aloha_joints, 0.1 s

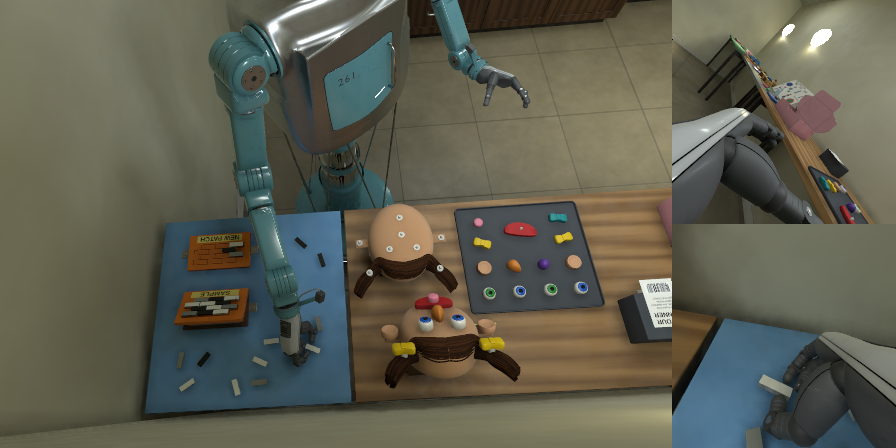R joints 6 15 19 81 4 -46 51, 475 -474 -2, 37 21 -91, 50 -86 0, 10, tips 17 29 107, 18 64 108, 6 43 74. L joints -36 41 -7 83 38 47 92, 302 410 79, 77 -63 0, -63 -77 2, 96, tips 15 12 123, 21 -106 124, 4 -106 125. Torso joints 437. Base. Camera 648 -445 1114, -33 20 -92, 63 77 -6
[-0.626, 0.712, -0.115, 1.446, 0.669, 0.827, 1.614, 1.00, 0.015, 0.012, 0.123, 0.021, -0.106, 0.124, 0.004, -0.106, 0.125, 0.108, 0.260, 0.336, 1.407, 0.061, -0.805, 0.895, 0.10, 0.017, 0.029, 0.107, 0.018, 0.064, 0.108, 0.006, 0.043, 0.074, 0.437, 0.000, 0.000, 0.000]

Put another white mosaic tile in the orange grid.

[-0.626, 0.711, -0.115, 1.447, 0.669, 0.826, 1.613, 1.00, 0.015, 0.012, 0.123, 0.021, -0.106, 0.124, 0.004, -0.106, 0.125, 0.111, 0.260, 0.335, 1.395, 0.061, -0.796, 0.894, 0.10, 0.017, 0.029, 0.107, 0.018, 0.064, 0.108, 0.006, 0.044, 0.074, 0.437, 0.000, 0.000, 0.000]
